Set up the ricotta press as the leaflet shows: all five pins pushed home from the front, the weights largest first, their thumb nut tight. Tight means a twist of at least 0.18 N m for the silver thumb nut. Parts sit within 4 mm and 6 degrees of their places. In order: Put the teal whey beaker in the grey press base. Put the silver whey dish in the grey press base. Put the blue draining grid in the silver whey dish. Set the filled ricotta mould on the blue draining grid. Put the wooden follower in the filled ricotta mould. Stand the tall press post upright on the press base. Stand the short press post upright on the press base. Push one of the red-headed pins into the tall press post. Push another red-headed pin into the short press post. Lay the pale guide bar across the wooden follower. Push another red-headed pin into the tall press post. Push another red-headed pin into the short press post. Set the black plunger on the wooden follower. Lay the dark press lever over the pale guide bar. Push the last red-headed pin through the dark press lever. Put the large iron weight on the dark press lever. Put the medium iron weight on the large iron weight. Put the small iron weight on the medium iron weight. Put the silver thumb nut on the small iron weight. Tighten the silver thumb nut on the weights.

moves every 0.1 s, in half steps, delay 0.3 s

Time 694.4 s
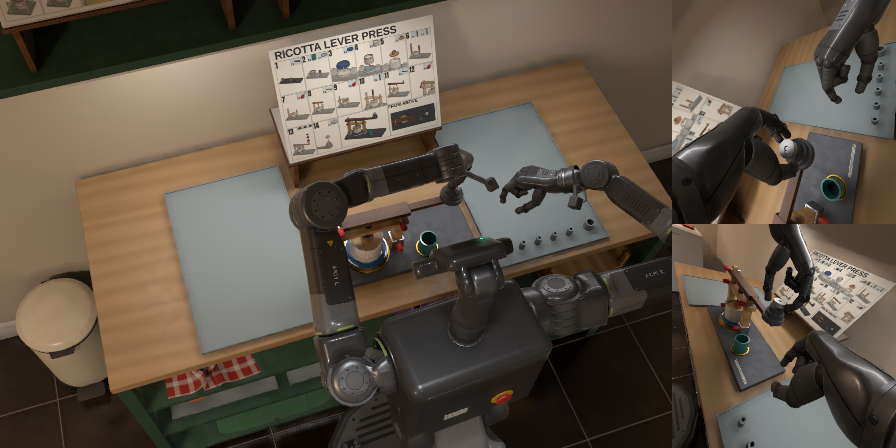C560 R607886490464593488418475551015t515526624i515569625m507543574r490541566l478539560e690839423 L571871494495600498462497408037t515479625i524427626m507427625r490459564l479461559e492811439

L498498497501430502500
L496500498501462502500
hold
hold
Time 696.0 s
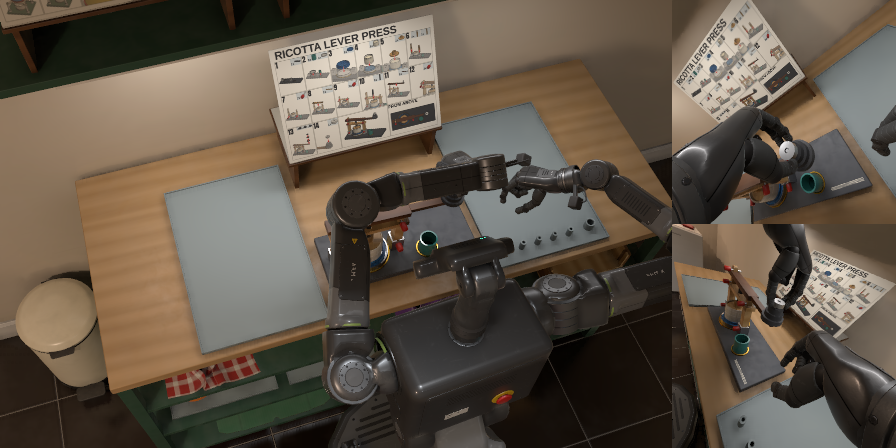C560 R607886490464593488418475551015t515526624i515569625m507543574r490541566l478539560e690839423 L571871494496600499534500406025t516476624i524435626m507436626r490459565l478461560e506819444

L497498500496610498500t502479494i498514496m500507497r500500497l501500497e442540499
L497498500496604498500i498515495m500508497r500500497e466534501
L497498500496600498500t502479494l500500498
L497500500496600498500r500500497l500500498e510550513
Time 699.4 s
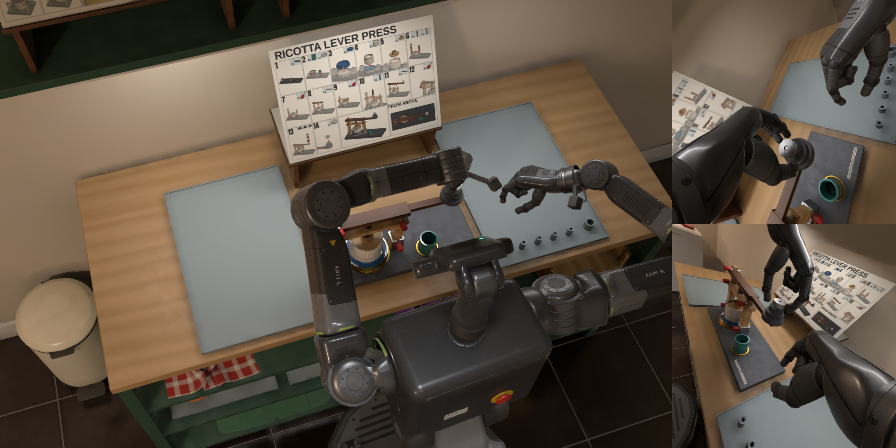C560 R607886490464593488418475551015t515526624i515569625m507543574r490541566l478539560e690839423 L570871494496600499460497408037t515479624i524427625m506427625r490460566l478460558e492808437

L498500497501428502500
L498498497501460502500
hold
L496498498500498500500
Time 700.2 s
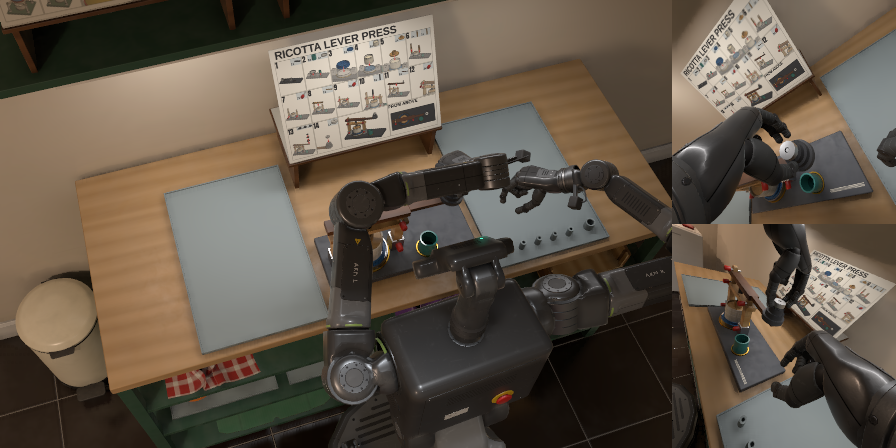C560 R607886490464593488418475551015t515526624i515569625m507543574r490541566l478539560e690839423 L570871494496600500546501411037t515479624i524427625m506427625r490460566l478461559e509818443

L500498497t500495500i499505500m500505500
L502498496t500496500i499505500m500505500
L500498497497516500500t500496500i500505500m501504500
L499498498497538500500t500501500i500501500m501505500
L496500498497570500500i500499500m500502500
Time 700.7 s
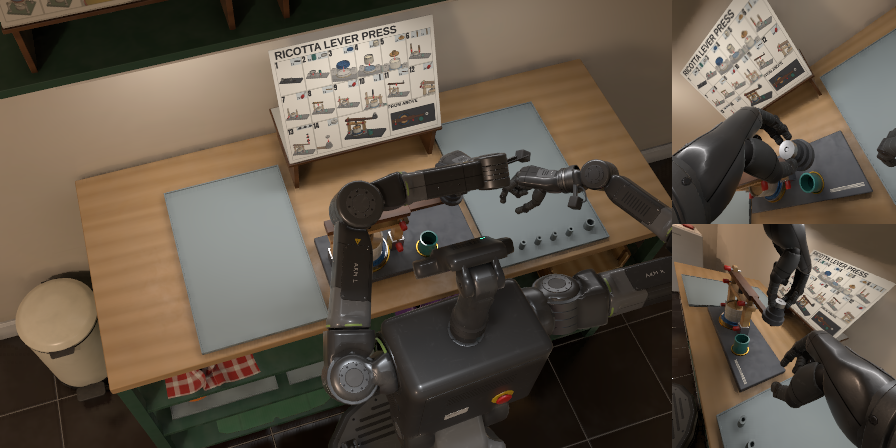C560 R607886490464593488418475551015t515526624i515569625m507543574r490541566l478539560e690839423 L571871494496600499546501411028t515475624i524432625m506431625r490460566l478461559e509818443

L496500498496596498500t500492498i499504499m500502499r500500499
L494498499496612498500t501483496i499508498m500503498r500500497l501500498e411532501
L497498500496616498500t501486497e420534497
L498498501496612498500t500486496i499509497m500504498r500500497l501499497
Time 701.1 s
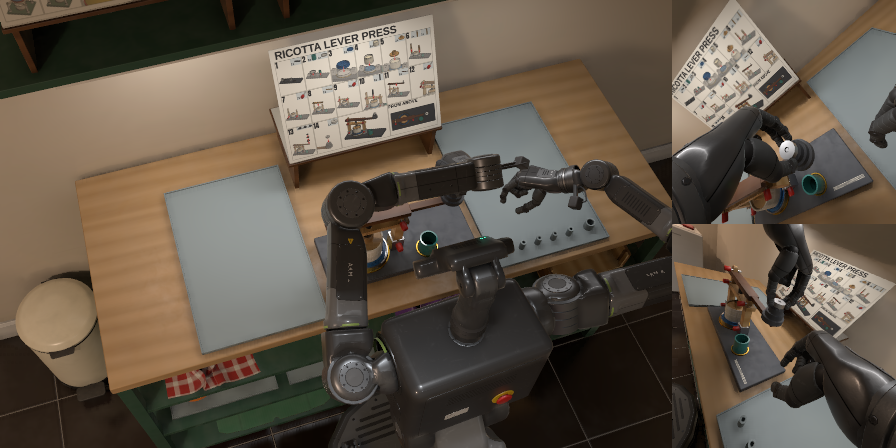C560 R607886490464593488418475551015t515526624i515569625m507543574r490541566l478539560e690839423 L571871494496600499530500405025t515475625i524434626m507436625r490460566l478461559e503819444

L498498501496606498500t500485496i499510497m499505498r500500497e462548503
L497498500496596498500t501482495i499511497m499506498r500500497l501500498
L497498500498584497500t501481494i498512497m500507498r500500497l500500498e503530508
L499498498498574497500t501483495m500505498r500500497l500500498e514508505
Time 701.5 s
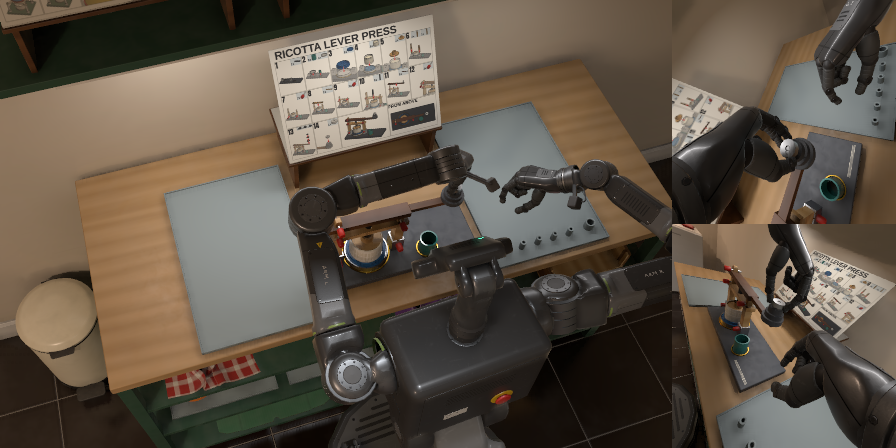C560 R607886490464593488418475551015t515526624i515569625m507543574r490541566l478539560e690839423 L571871494495600499455496411022t516472624i524434626m506436625r490460563l479461558e486826443

L499498498499564498500t501487496i498510497m500503499l500500498e524494505
L498498497498558501500r500499497l500499498
L496498498498556501500l500499498e539500509
L498498497497556500500
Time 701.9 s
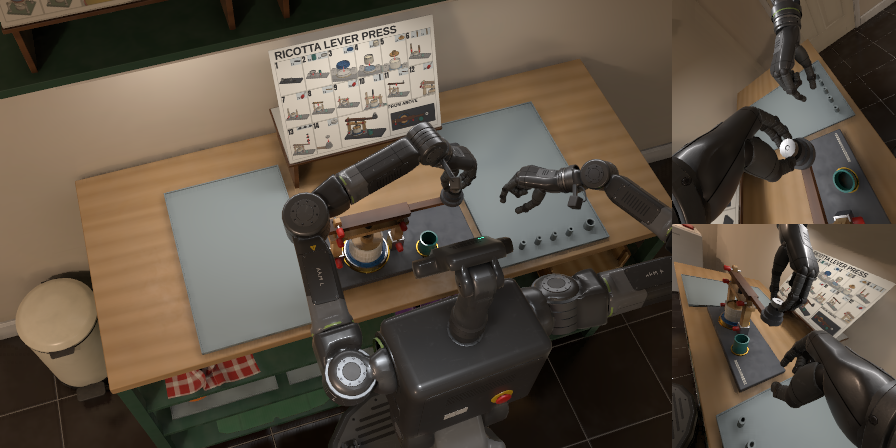C560 R607886490464593488418475551015t515526624i515569625m507543574r490541566l478539560e690839423 L571871494496600499411496455021t515471624i524433626m506437624r490460560l479460555e485832444

L497498500499554498500r499499499l500499499
L498498497499554498500t499486496i499511497e556502508
L498498497498554501500t499484496i499512497m500504499r499498499
L498498497498548501500t499483495i498513497m500505498
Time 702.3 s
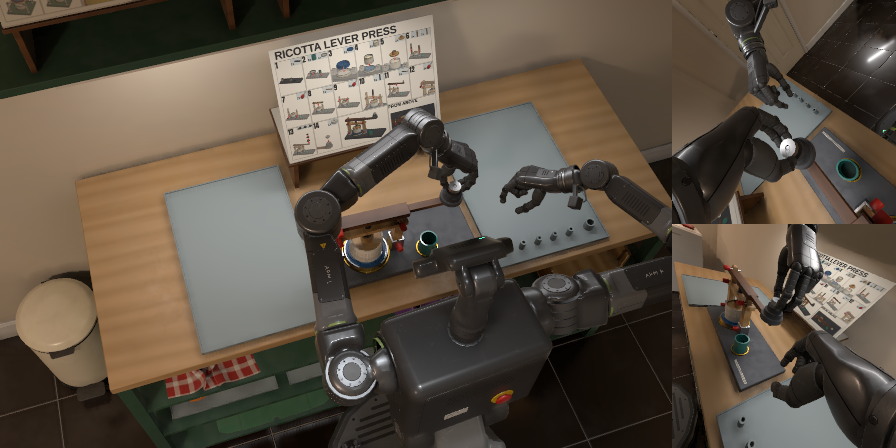C560 R607886490464593488418475551015t515526624i515569625m507543574r490541566l478539560e690839423 L571871494495600499400495499021t516471624i524433626m506437624r490459557l479459552e492833446

L498500497500528500500t499482494i498514496
L496498498500510500500m500506498
hold
hold
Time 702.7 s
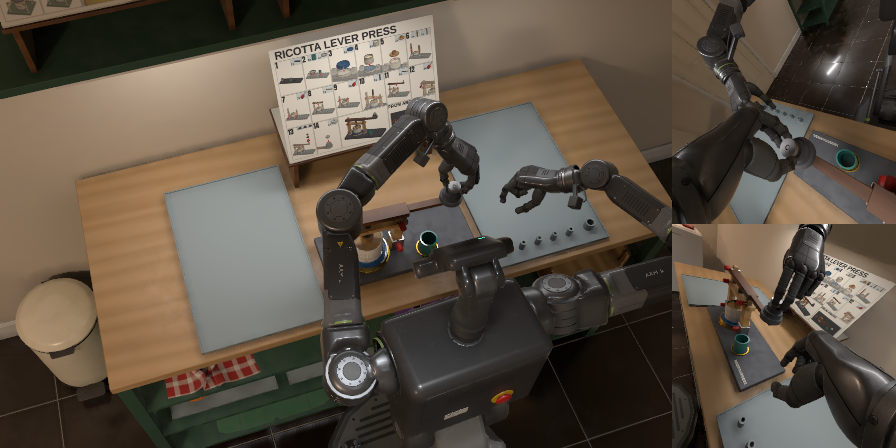C560 R607886490464593488418475551015t515526624i515569625m507543574r490541566l478539560e690839423 L571871494496600499406496534021t516471624i524433626m506437625r490457556l478458551e503834447

hold
hold
L498498497
hold
Lt498482495m501505498
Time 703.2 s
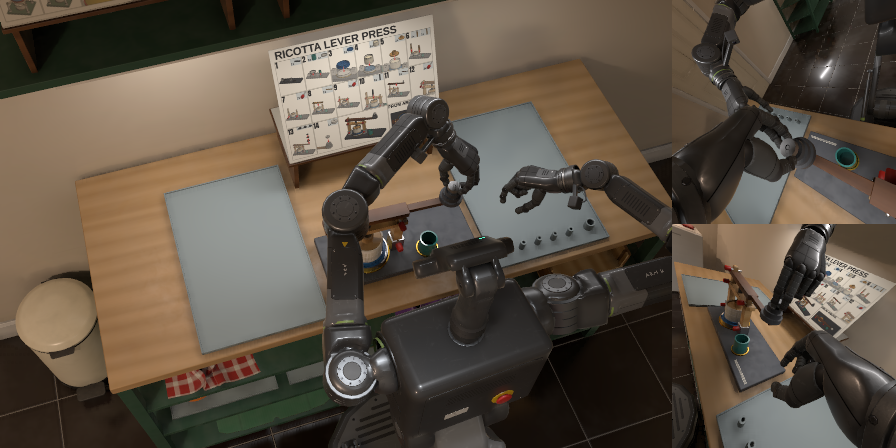C560 R607886490464593488418475551015t515526624i515569625m507543574r490541566l478539560e690839423 L571871494496600499408496538020t516471624i524433626m505438625r490457556l478458551e504834448

Lt498488497i499509498m500503499
Lt500497500i500502500m500501500
L496498498500500497500t500501500i500499500m500499500
Lt500501500i500499500m500499500
L496498498500492500500t500502499i500498499m500498499
L498498497501474502500t500502500i500498500m500498500
L498498497503448500500t499506500i500495500m500492500r500501502l500501502
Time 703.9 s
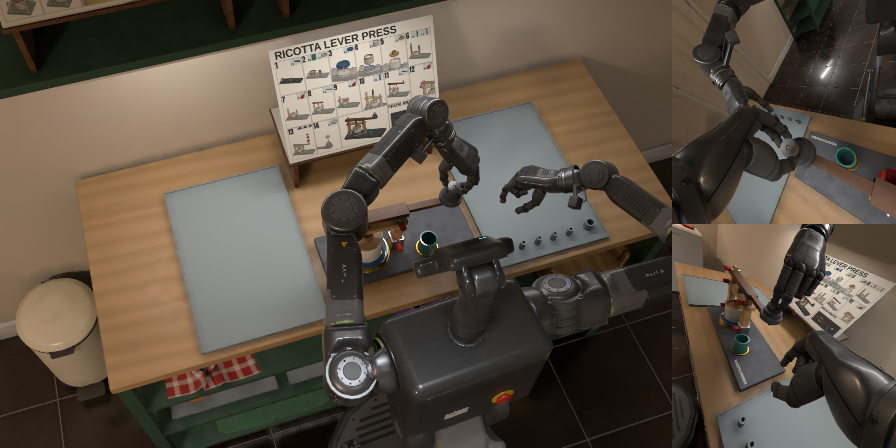C560 R607886490464593488418475551015t515526624i515569625m507543574r490541566l478539560e690839423 L571871494497600499407497538024t517472625i524431626m506436625r490457556l478458551e504834448

L498498497504418499500m500491500r501503503l500501504e418472486
L498498497504398499500t499504500i500499499m501492500r500502506l500501503
L499496496504396499500m501498500r500501504l501501505e445414466
L502496496504402499500
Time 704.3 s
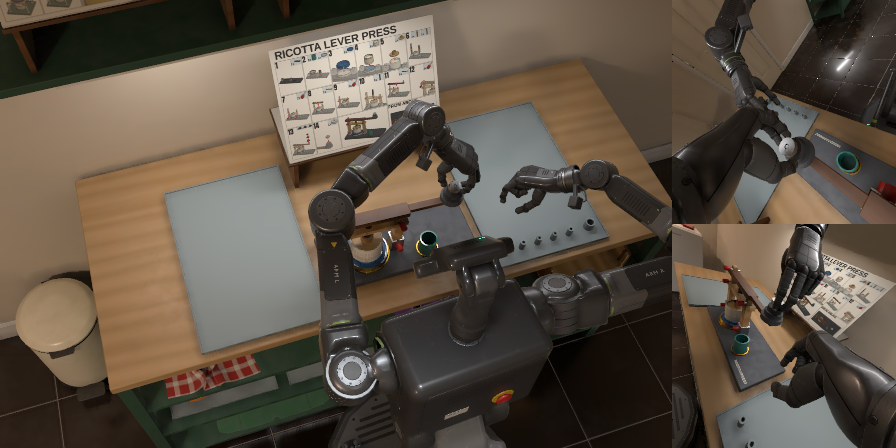C560 R607886490464593488418475551015t515526624i515569625m507543574r490541566l478539560e690839423 L570871494496600499401496514033t516476624i524427626m506430625r490458557l478459552e497834447

L502496496504408499500r500500502l501501503
L500500497504412499500r500500502e526420471
L498498497504412499500r500500502l500500501e534448482
L499498498503408500500r500500502l500500501e537486500
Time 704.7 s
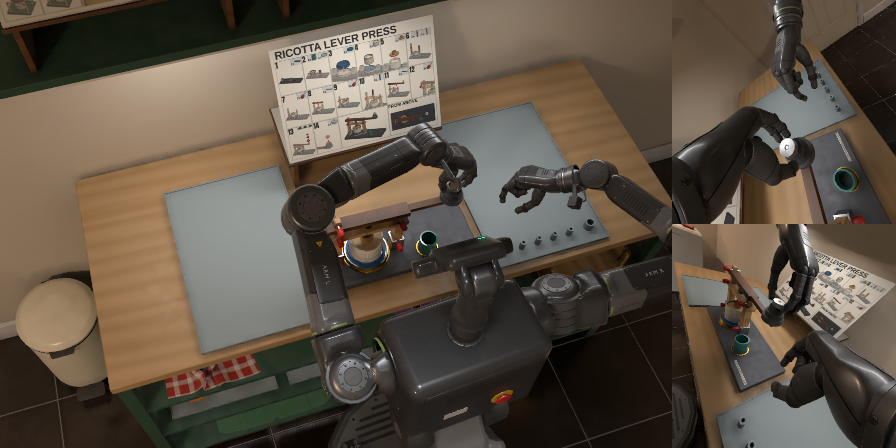C560 R607886490464593488418475551015t515526624i515569625m507543574r490541566l478539560e690838423 L570871494496600500412496454037t516479624i524427625m507426625r490460562l478460557e486819441

L499496498503402500500r500500502e548510514
L500498500506396501500e560536527
L500498500506390501500r500500501e573558535
L500498500504400499500e578560532
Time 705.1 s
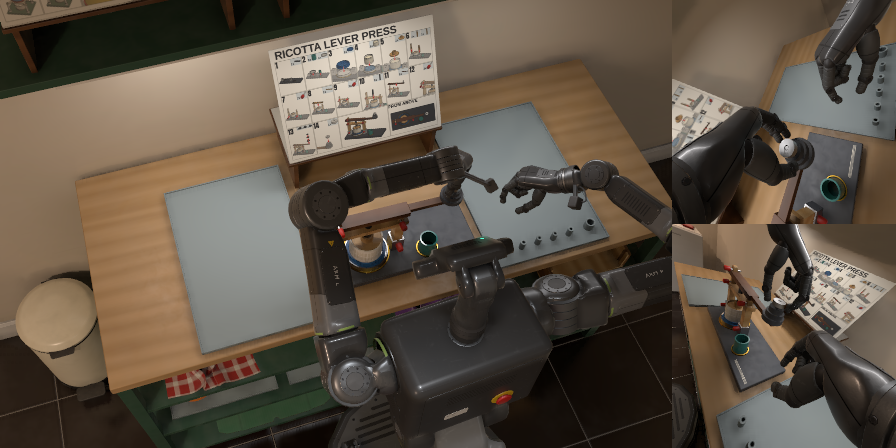C560 R607886490464593488418475551015t515526624i515569625m507543574r490541566l478539560e690839423 L570871494496600499462498407037t516479624i524427625m507427625r490460565l478461559e491808437

L499498498503416500500
L498498497501448502500
L496498495500476503500
hold
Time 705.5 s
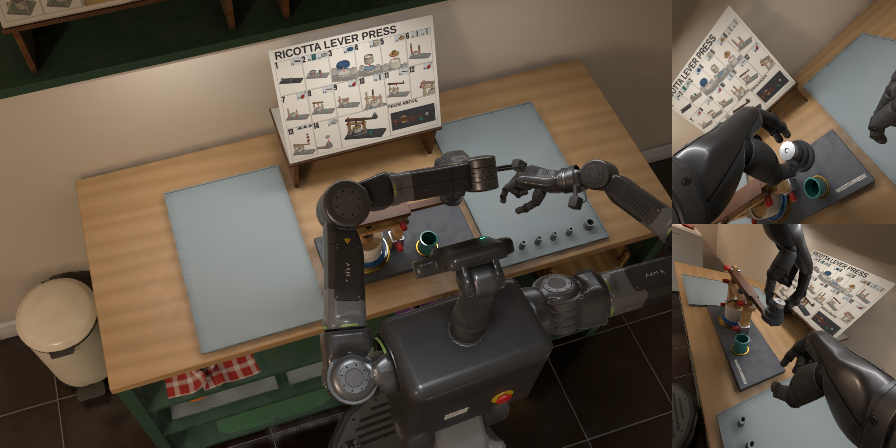C560 R607886490464593488418475551015t515526624i515569625m507543574r490541566l478539560e690839423 L571871494497600500530501405037t516479624i524427625m507427625r490460566l478461559e503817443

hold
L499500498
hold
hold
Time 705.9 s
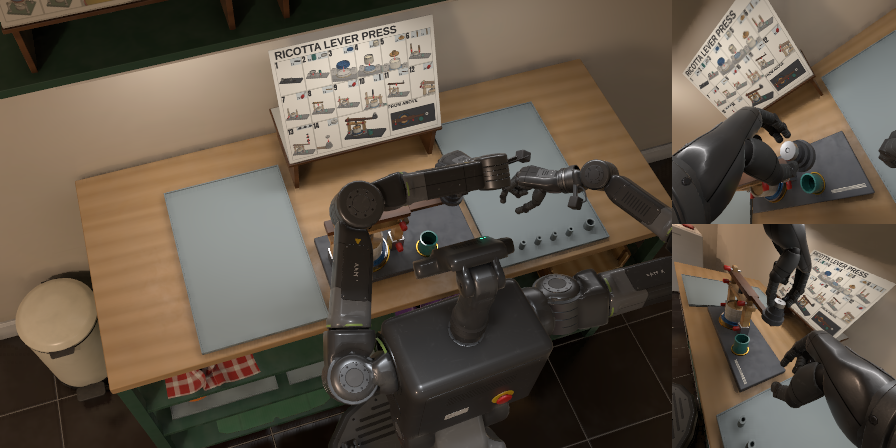C560 R607886490464593488418475551015t515526624i515569625m507543574r490541566l478539560e690839423 L570871494495600500546502411037t516479624i524427625m507427625r490460566l478461559e509818443

hold
Lt499499500i500501500
L499498498499502498500t499495500i500504500m500504500
L500498497
L501500494500502497500t500496500i500504500m500504500
L501500494t500496500i500504500m500504500
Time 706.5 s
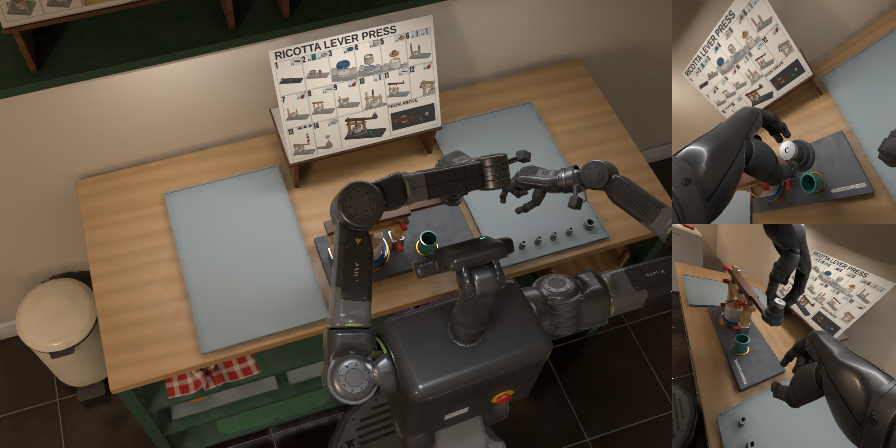C560 R607886490464593488418475551015t515526624i515569625m507543574r490541566l478539560e690839423 L570871494495600500546502411037t515479624i524427625m507427625r490460566l478461559e509818443

Lt500496500i500504500m500504500
Lt500499500i500504500m500504500
Lt501494499i499502500m500502500
Lt502480494i498508498m499507497r500499498l501500498
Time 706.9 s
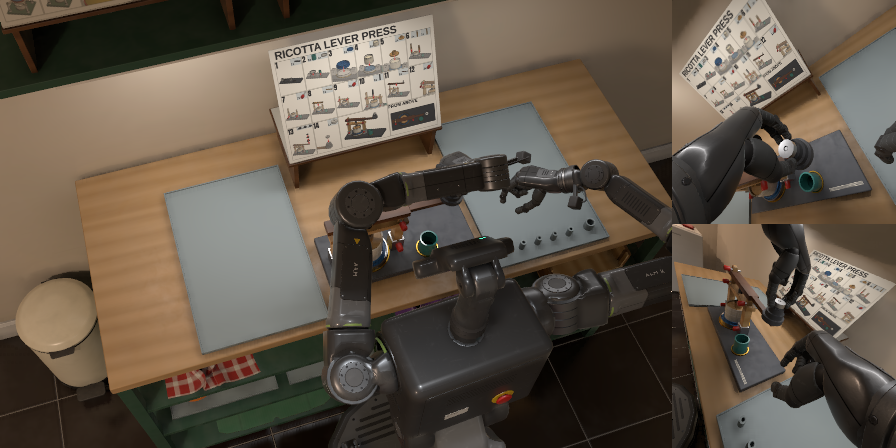C560 R607886490464593488418475551015t515526624i515569625m507543574r490541566l478539560e690839423 L571871494496600500545501411027t515474624i524432625m507432625r490460566l478461559e509818443

L499498498500502500500t504467487i498514495m499513494r500500497
L497498500500510500500t504465485i498517494m499515493r500500497l501500497
L497498500499520498500t504466485i497519493m500516493r500500497
L497496500499526498500r500500497l501500498
L496498498500528500500t502467485r500500497l500500498
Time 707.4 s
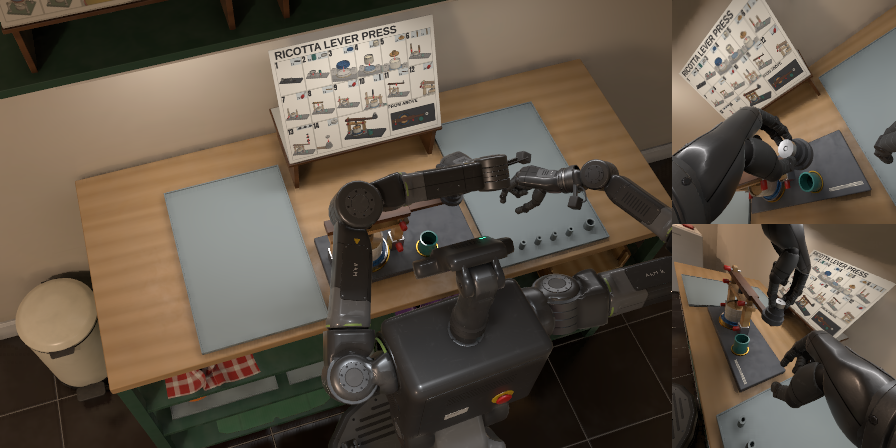C560 R607886490464593488418475551015t515526624i515569625m507543574r490541566l478539560e690839423 L571871494496600500545501410021t515470624i524434625m506434625r490460564l479461558e509818443

L497498500500528500500t501466485r500500497l500500498
L497498500498528501500
L497498500497526500500t499466485m499515494r500499497l500499498
L497498500499526498500
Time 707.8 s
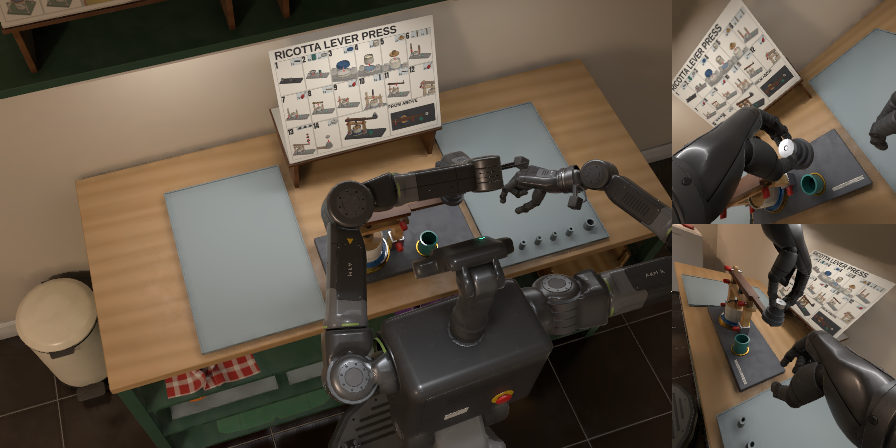C560 R607886490464593488418475551015t515526624i515569625m507543574r490541566l478539560e690839423 L571871494497600500530501405021t518470624i523434625m506435624r490460561l479461555e504819444

L497498500499526498500
L497498500500528500500t498466485r500499499l500499499
L497498500500528500500
L497498500500526500500
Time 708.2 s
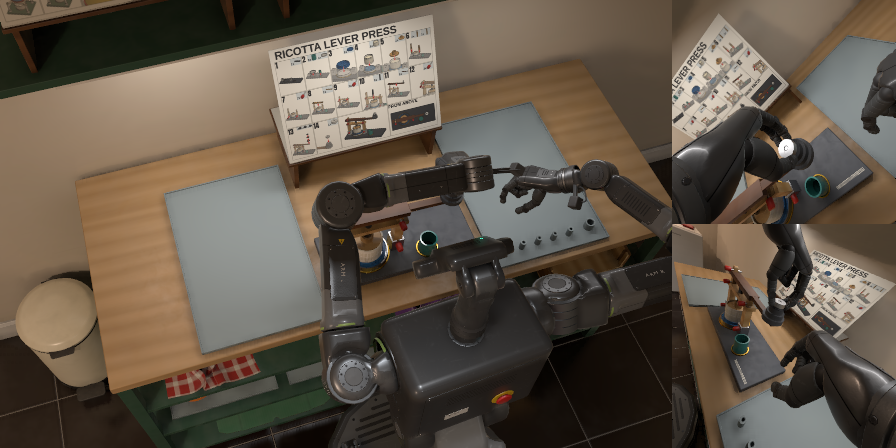C560 R607886490464593488418475551015t515526624i515569625m507543574r490541566l478539560e690839423 L571871494497600499515499401021t518470624i523434625m505436624r490459558l479460553e499820444

L499498498499520498500t497466485m501514494r499499499l500499499
L497498500499514498500
L499498498500512500500
L499498498500510500500
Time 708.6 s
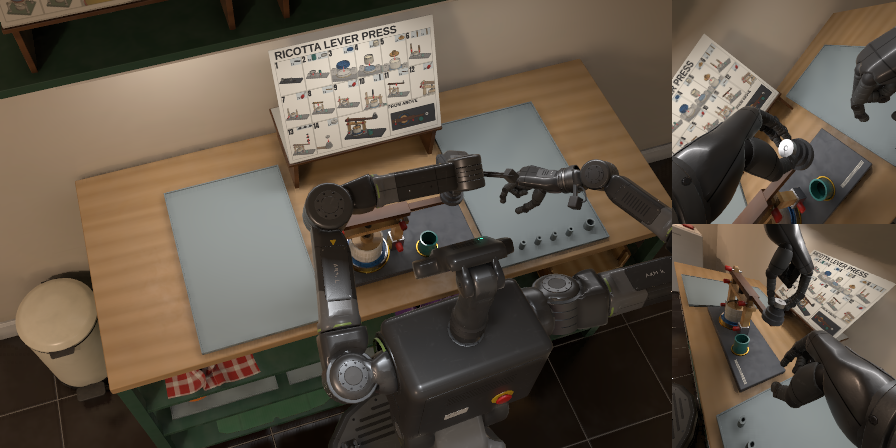C560 R607886490464593488418475551015t515526624i515569625m507543574r490541566l478539560e690839423 L571871494496600499496499400020t518470624i523433625m505436624r490458557l478459552e495822444

L499498498500510500500t498467485r500499500e496496498
L500498500500510500500
L499498498500516500500
L499498498499522498500
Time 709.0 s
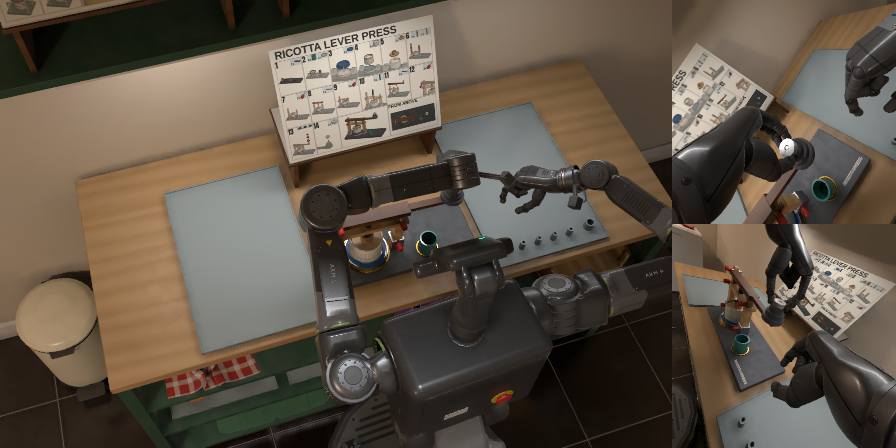C560 R607886490464593488418475551015t515526624i515569625m507543574r490541566l478539560e690839423 L571871494496600499486498401020t514470624i523433625m506436624r490458556l478458551e493823444

hold
L500498500500508500500
hold
hold
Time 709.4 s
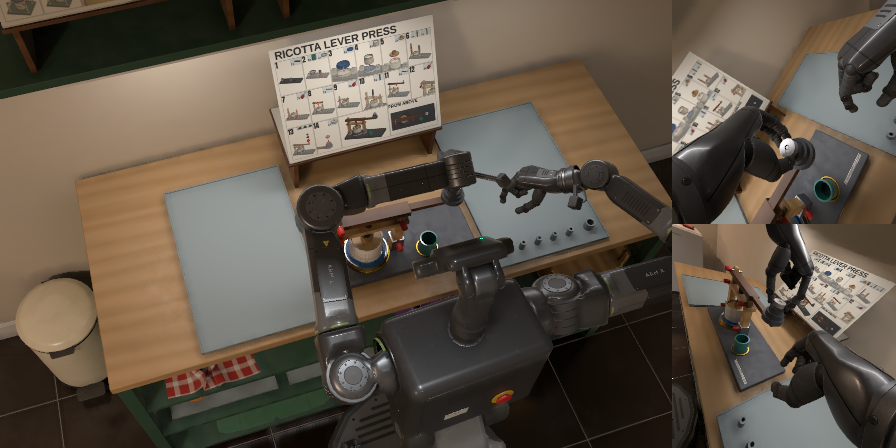C560 R607886490464593488418475551015t515526624i515569625m507543574r490541566l478539560e690838423 L571871494496600499476498403020t514470624i523433625m506437624r490457556l478458551e490823443

L499498498
hold
hold
Lt499483494i500511497m500506497
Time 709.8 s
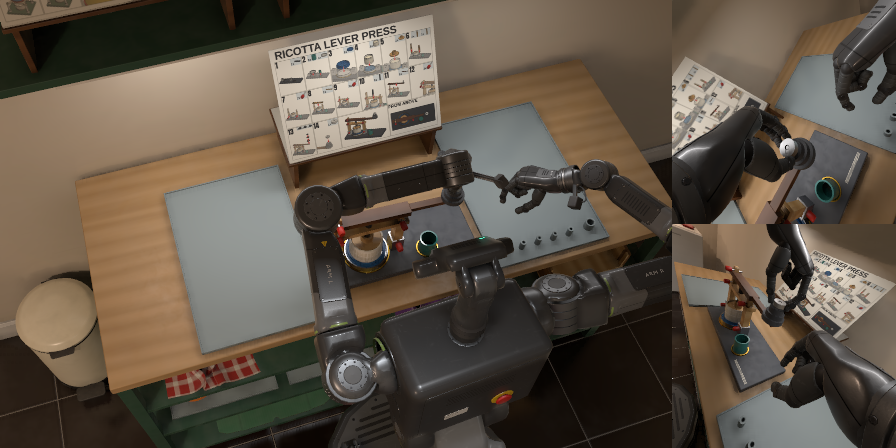C560 R607886490464593488418475551015t515526624i515569625m507543574r490541566l478539560e690838423 L571871494496600499473498404020t514470624i523433625m506437624r490457556l478458551e490824444

Lt500501500i500501500m500501500
Li500499500m500499500
Lt500501500i499498500m500498500
Li499497500m500497500
Lt499501500i500497500m500497500
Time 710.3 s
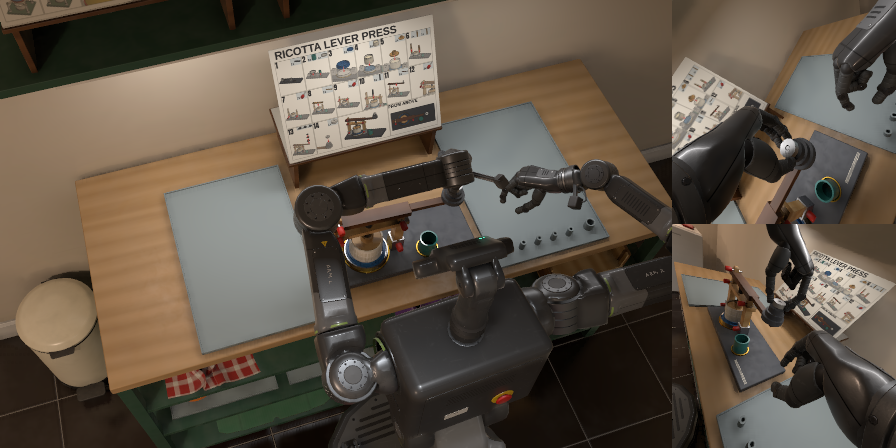C560 R607886490464593488418475551015t515526624i515569625m507543574r490541566l478539560e690838423 L571871494496600499473498404021t514472624i524433625m506437624r490457556l478458551e490824444

Lt500509500i500493500m500491500r500501504l500501503
Li501495500
Lt501506500i501498500m500494501r500502507l501502505
Lt501501500r500500504l500500503
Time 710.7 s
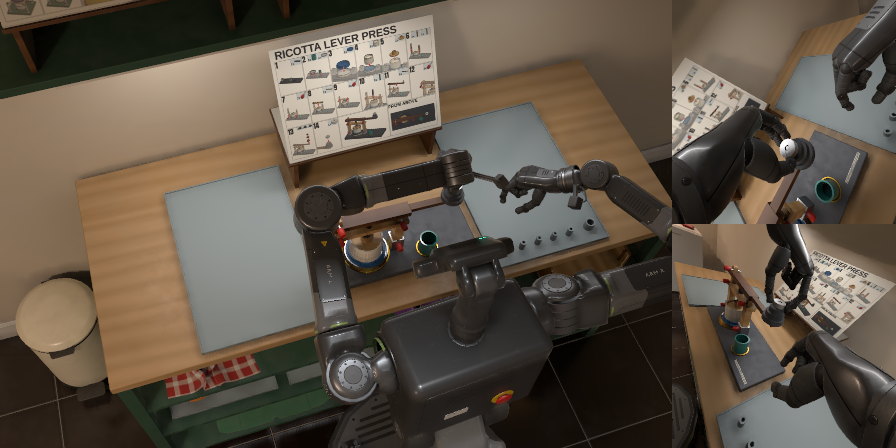C560 R607886490464593488418475551015t515526624i515569625m507543574r490541566l478539560e690838423 L571871494496600499473498404028t514474624i523429626m506433624r490457556l478458551e490824444

Lr500499503l500500503
Lr500500502l500500502
hold
hold
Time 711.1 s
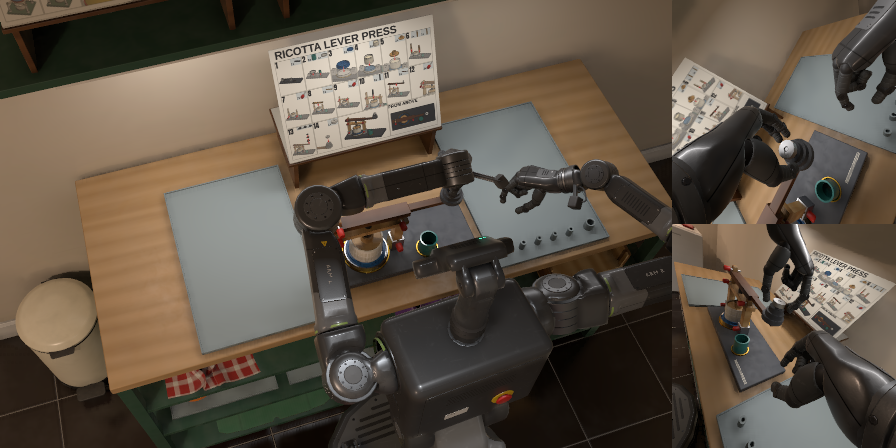C560 R607886490464593488418475551015t515526624i515569625m507543574r490541566l478539560e690838423 L571871494496600499473498404041t515481624i524425626m506425625r490459563l478460556e490824444

L499496498502492499500t500497500i500502500m500502500r500501502l501501502
L500496497502480499500t500492499i500505499m500504499r500501500l501501500
L500498497503470500500t500497500i500502500m500502500r500501501l501501501
L500498497501464502500t500502500m501500500
L499498498501460502500i500498500r500500501
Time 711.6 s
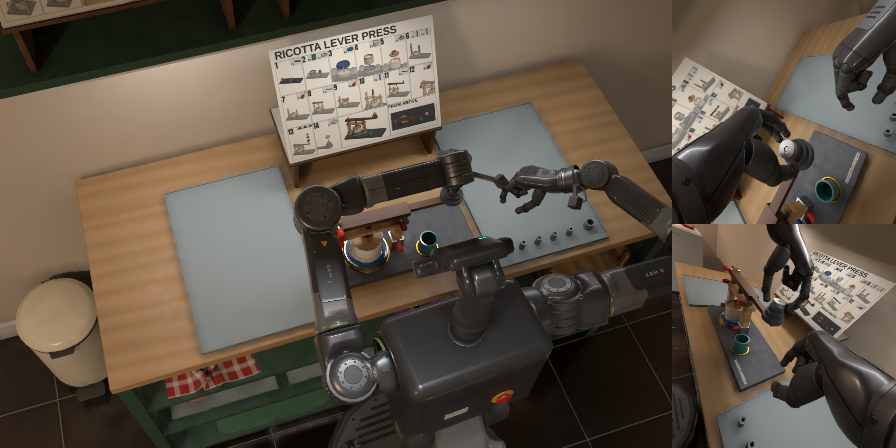C560 R607886490464593488418475551015t515526624i515569625m507543574r490541566l478539560e690838423 L571871494496600499473498404040t515481624i524426626m506426625r490459565l478460558e490824444

L499498498500458500500i500499500m500499500
L497498500503458500500e543482498
L499498498503460500500
L499498498503462500500
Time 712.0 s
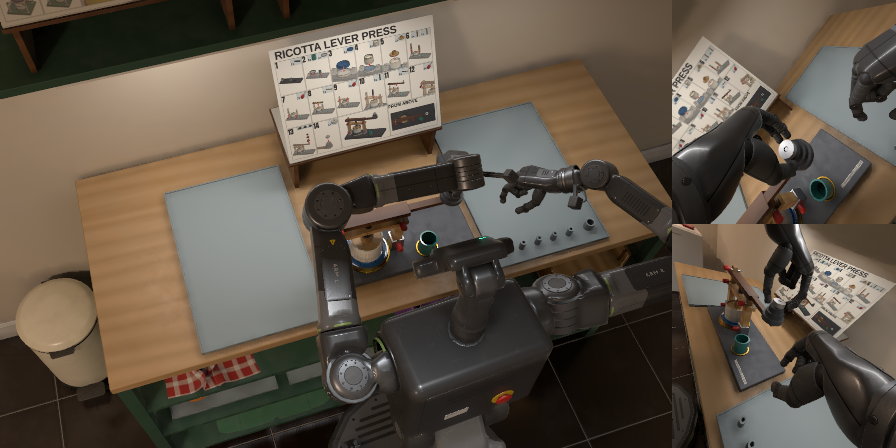C560 R607886490464593488418475551015t515526624i515569625m507543574r490541566l478539560e690838423 L571871494496600499498499400036t515479624i524428625m507428625r490460566l479461559e496821444

L498498497500464500500
L496498498500472500500
L497498500501480502500
L497498500501490502500
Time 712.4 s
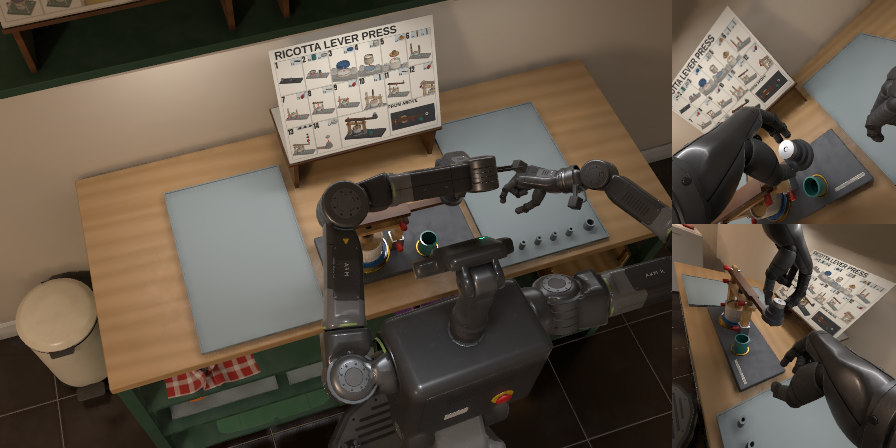C560 R607886490464593488418475551015t515526624i515569625m507543574r490541566l478539560e690839423 L571871494497600500523500403037t515480624i524427625m506427625r490460566l479461559e503819444

L499498498
hold
hold
hold
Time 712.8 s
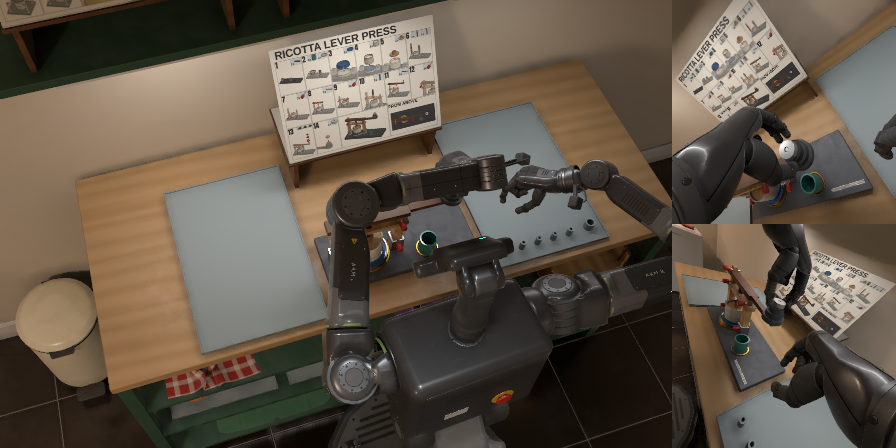C560 R607886490464593488418475551015t515526624i515569625m507543574r490541566l478539560e690839423 L571871494496600500541501409037t515480624i524427625m506427625r490460566l479461559e507819444

Lt500495500i500505500m500505500
hold
Li500505500m500505500
Lt500497500i500505500m500505500
L499500498499502498500t500497500i500505500m500505500
Lt500501500i500503500m500505500
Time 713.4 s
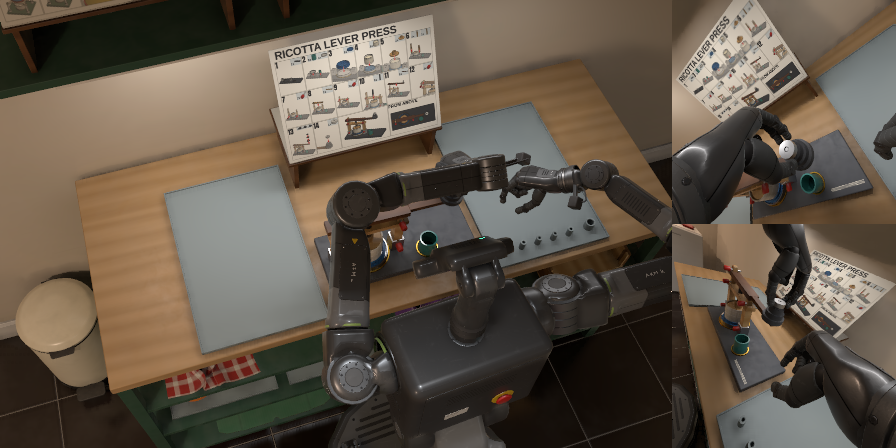C560 R607886490464593488418475551015t515526624i515569625m507543574r490541566l478539560e690839423 L571871494496600500541501409030t515476624i524431625m506431625r490460566l479461559e508819444

Lt500494499i499503499m500503499
Lt502479494i498509497m500508496r500500497l500499498
Lt504466487i498515494m499513493l501500497
L499498498500502500500t504465486i498517494m499515493r500500497l501500497
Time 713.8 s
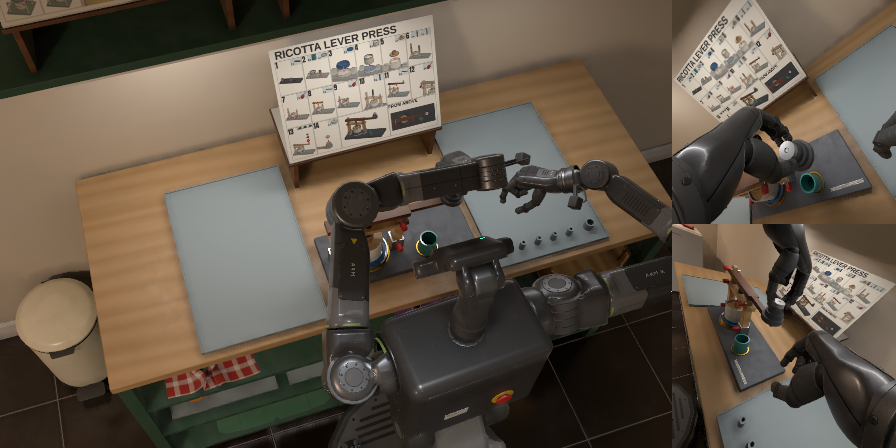C560 R607886490464593488418475551015t515526624i515569625m507543574r490541566l478539560e690839423 L571871494497600499540500408025t515476624i524435626m506436626r490460566l479461559e507819444

L497498500500510500500t504465486i498518494m499516493r500500497l501500498
L496498498500520500500t504469488i497517494m500514494r500500497l500500498
L496498498500526500500t503475491i497515495m501510496r500500497l500500498
L497498500499526498500t502471489i497517494m501511495r500500497l500500498
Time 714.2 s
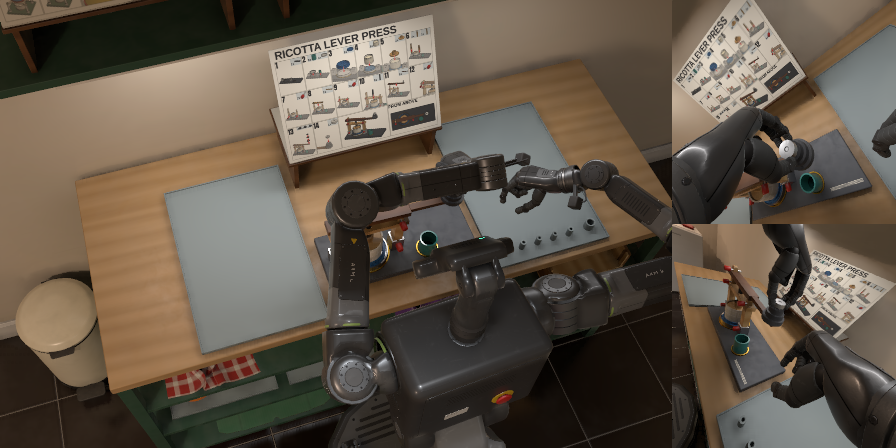C560 R607886490464593488418475551015t515526624i515569625m507543574r490541566l478539560e690839423 L571871494497600499539500408021t515472624i524435625m505437624r490460563l479461556e507819444

L497498500499526498500t501468486i497519493m500513494l500499498
L497498500500526500500t500466486i497520493r500499497l500499498
L499498498500528500500
L497498500499528498500t499467486l500499499
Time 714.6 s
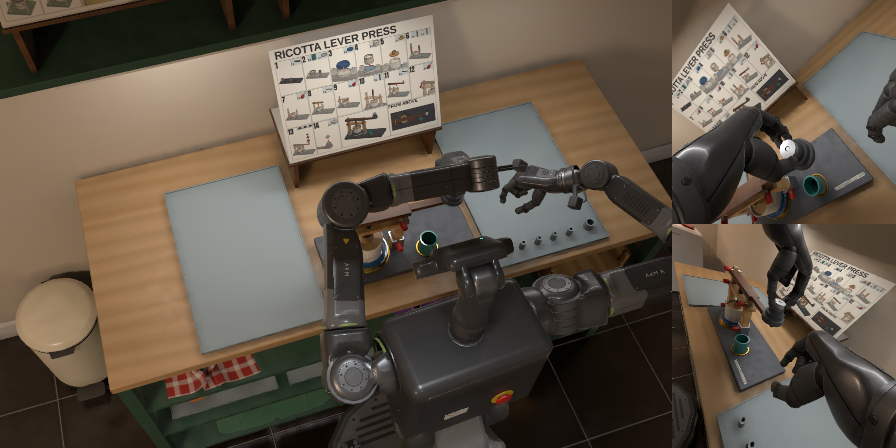C560 R607886490464593488418475551015t515526624i515569625m507543574r490541566l478539560e690839423 L571871494497600499523500403021t518472624i524435625m506438624r490460559l479461554e503820444

L497498500497526500500r500499499l500499499e482502499
L497498500498526501500
L499498498500520500500t495467486r499498499l500499499
L499498498502514499500
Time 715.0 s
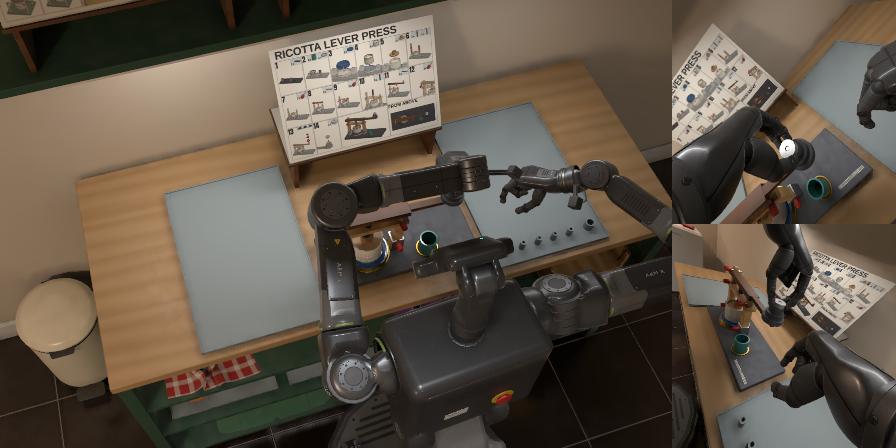C560 R607886490464593488418475551015t515526624i515569625m507543574r490541566l478539560e690839423 L571871494497600499504499400020t520471624i523434626m505439624r490459557l478459552e497821444

L497498500500510500500t492468486i498521492m501511495
L497498500500510500500
L497498500499510498500
L499498498500510500500t490468486
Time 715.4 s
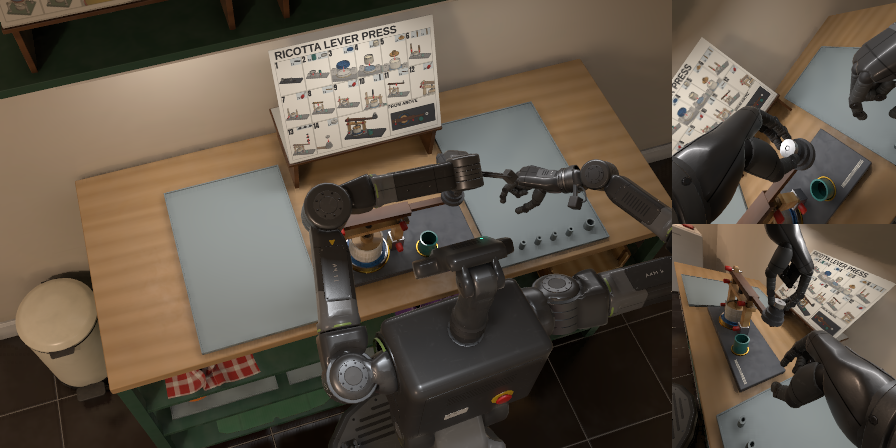C560 R607886490464593488418475551015t515526624i515569625m507543574r490541566l478539560e690839423 L571871494496600499492499400019t522471624i523434626m505439624r490457556l478458551e494821444

L499498498500510500500
L499498498500512500500
L497498500500512500500t490468486
L497498500500510500500
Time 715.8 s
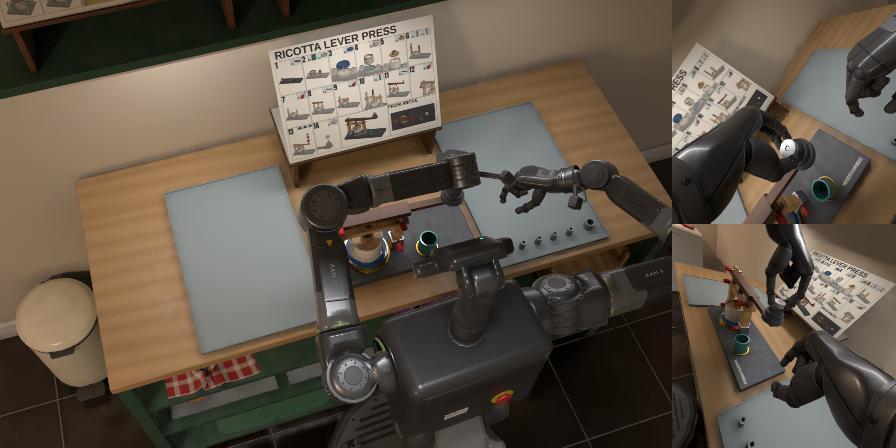C560 R607886490464593488418475551015t515526624i515569625m507543574r490541566l478539560e690839423 L571871494496600499486498401019t521471624i523434626m505439624r490457556l478458551e493822444

L497498500500510500500t489468486
L499498498499510498500
hold
L499498498500504500500
